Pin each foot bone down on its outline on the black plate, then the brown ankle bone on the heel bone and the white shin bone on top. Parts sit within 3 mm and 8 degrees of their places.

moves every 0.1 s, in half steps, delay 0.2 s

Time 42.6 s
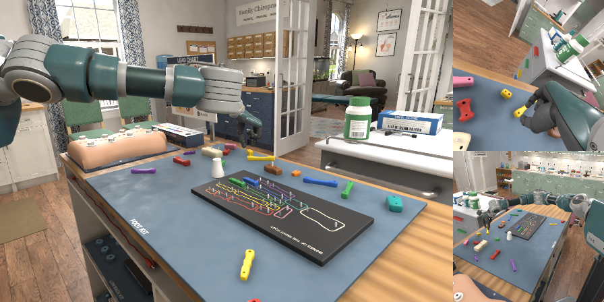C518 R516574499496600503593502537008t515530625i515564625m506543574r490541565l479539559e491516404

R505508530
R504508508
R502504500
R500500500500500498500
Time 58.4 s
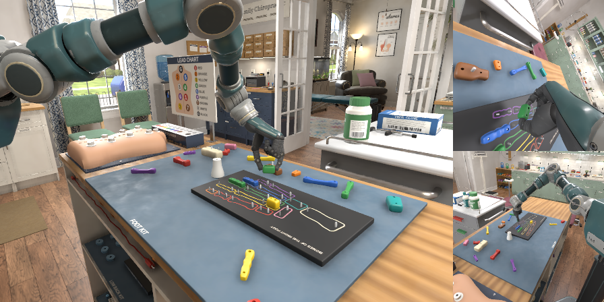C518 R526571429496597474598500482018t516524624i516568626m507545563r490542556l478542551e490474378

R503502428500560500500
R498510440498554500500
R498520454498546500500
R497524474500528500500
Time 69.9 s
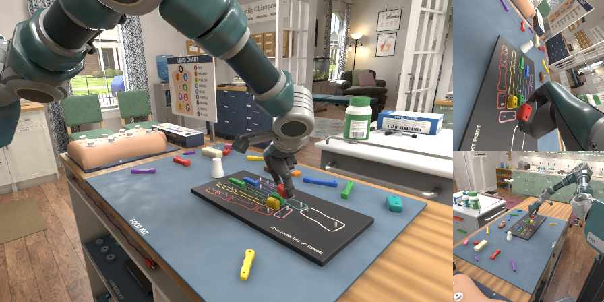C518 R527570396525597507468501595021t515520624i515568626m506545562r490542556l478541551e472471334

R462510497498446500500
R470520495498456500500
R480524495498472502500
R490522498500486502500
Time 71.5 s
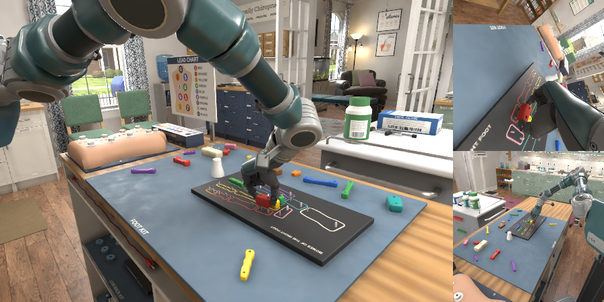C518 R516576395518597518425502566021t515520624i515568626m506545562r490542556l478541551e476477336

R498508500
R498508500
R498508502
R498506502
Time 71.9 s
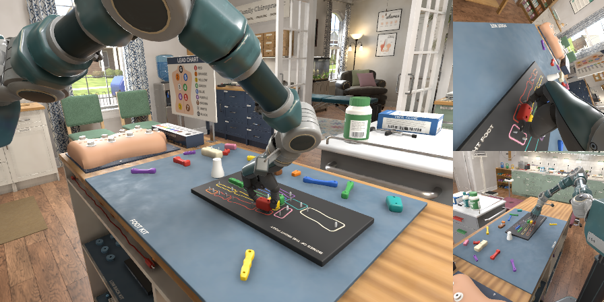C518 R516578394518597517425502567021t515520624i515568626m506545562r490542556l478541551e477478337

hold
hold
hold
R498502502t501507499i501493498
Rt500501500i500499500
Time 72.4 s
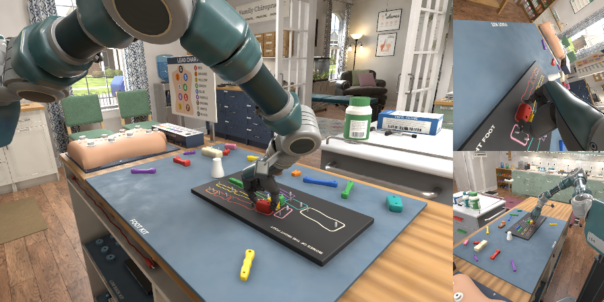C518 R516580394518597517425502567021t515520624i515568626m506545562r490542556l478541551e477479337

Rt500499500i500501500
R496496502t500498500i500502500
R496482500500498500500t500498500i500502500
R494468492498496500500t500497500i500502500
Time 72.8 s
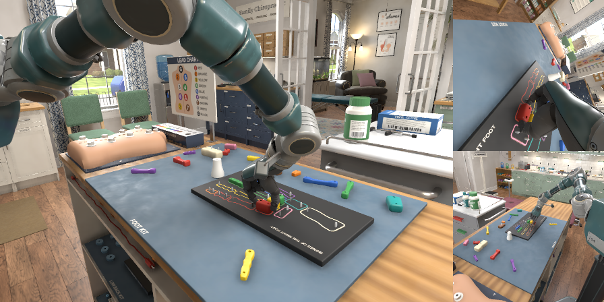C518 R516580394518597517425502567023t515519624i515570626m506545562r490542556l478541551e478479337

R483460469496490504500t500496500i500506500m500499504r500500503l500500502e486482489
R472464443492482508500t500498500m500499506r500499504l500499503e483482485
R465478415488472510500t500501500m500501507r500497505l501498506
R462494394484466511500m500500506r500499505
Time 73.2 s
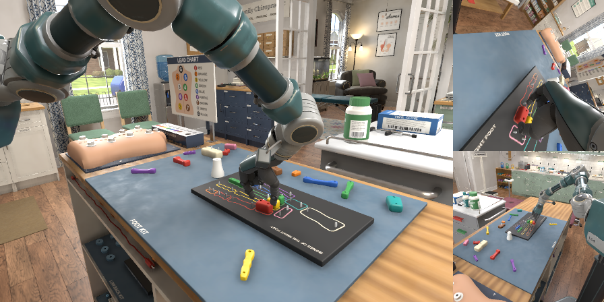C518 R515574391516597516423502564027t515516624i515573626m506544563r490542557l478541551e475475336

R464500387482464511500m500500505r500500504l500500503
R470504387482464509500m500499504r500501503l500500502
R478510399484468507500r500500502l500500502e502502502
R485518417486474505500r500500502e508512502
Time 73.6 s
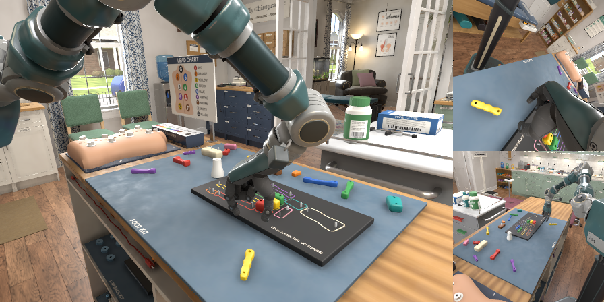C518 R506571366504600507409501541028t515517624i515577626m506544572r490541563l479540557e471470334

R492524450490484504500
R495522480494494502500r500500501l500499501
R498514496496498500500
R498504500
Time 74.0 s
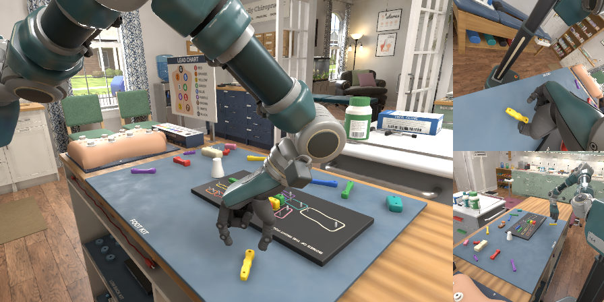C518 R503575351500600499403500526028t515517624i515577626m506543574r490541566l479540559e471471334

hold
hold
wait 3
R498512502t500505500i500494499
R498526502
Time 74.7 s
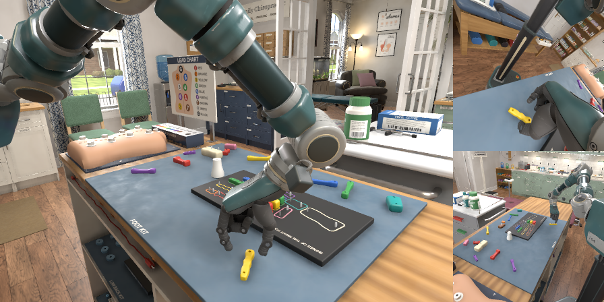C518 R503576350500600498403500526028t515517624i515577626m506543574r490540566l478539560e472471334

R500534502500502500500i500494500
R500534502t500504500i500496500
R498526504500500500500i500496500
R496514502t500504500i500495500
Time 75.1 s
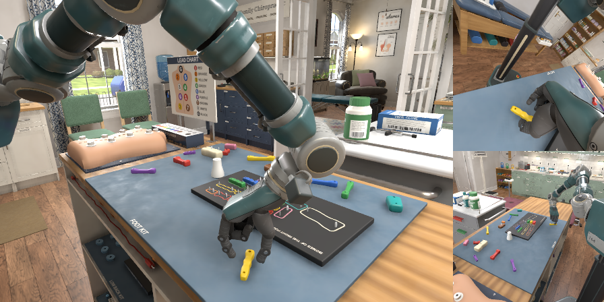C518 R503581350500600498403500526021t515521624i515572625m506543574r490540566l478539560e474475335

Rt500504500
Rt500504500i500496500
R498502502t500504500i500495500
Rt500504500i501494500
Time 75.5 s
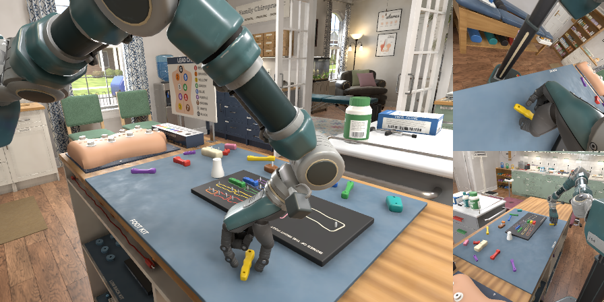C518 R503585350499600498404500526016t515524624i515568625m506543574r490540566l478539560e475477335

Rt500504500i501494500
Rt500504500i501492499
Rt500504500i501491499
Rt500504500i501491499
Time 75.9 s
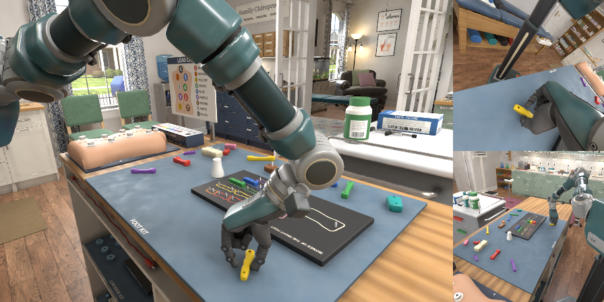C518 R503585350499600498404499526009t515530624i515565626m506543574r490540566l478539560e476477335

Rt500504500i501491499
Rt499504500i501490499
Rt499505500i501489499
Rt500501500
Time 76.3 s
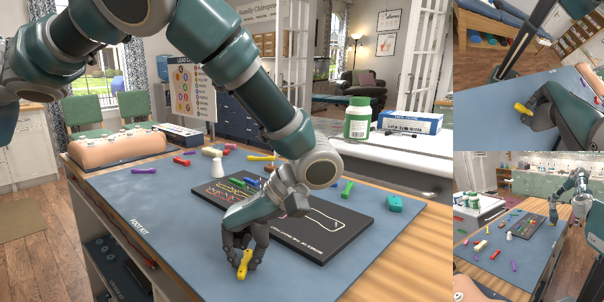C518 R503585351499600498404499526004t516534624i515563627m506543574r490540566l478539560e476477335

Rt501505498i502487496r500500499l501500499
Rt501510496i503483494m500500497r500500497l501500497
Rt501513495i503481493
Rt501513495m500500497r500500497l501500497
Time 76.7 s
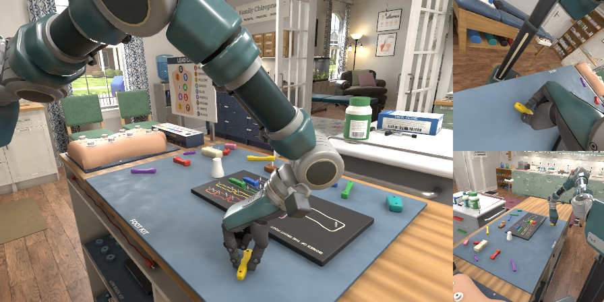C518 R503585350498600498404499526002t515536625i515561628m506543574r490540566l479539560e476477335

Rt501514496i503481494m500500497r500500497l501501497
Rt501513496m500500497
Rm500500497r500500497l500500498
Rm500500497r500500497l500500498
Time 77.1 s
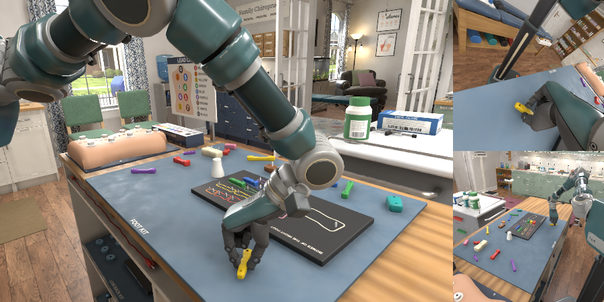C518 R503585350499600498404499526000t515537624i515560627m506544570r490540562l479539556e476477335

hold
Rm500500497r500501498l500501498
hold
R502500502m500500497r500501498
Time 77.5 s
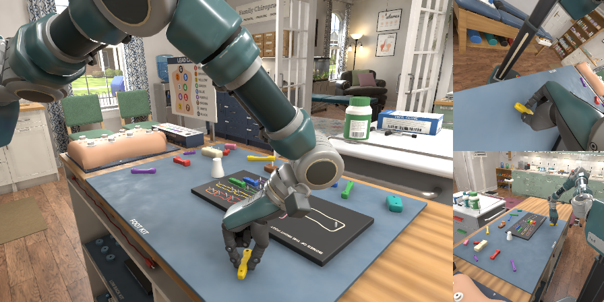C518 R503585350499600498404499526000t515537624i515560627m506544566r490540558l479540553e476477335

R500488506500502498500
R493468516500508500500t502513496m500501498r499501499l500501499
R480446543500522500500
R469436573500538500500e472460487
R464452599502552500500i503484494r500502499
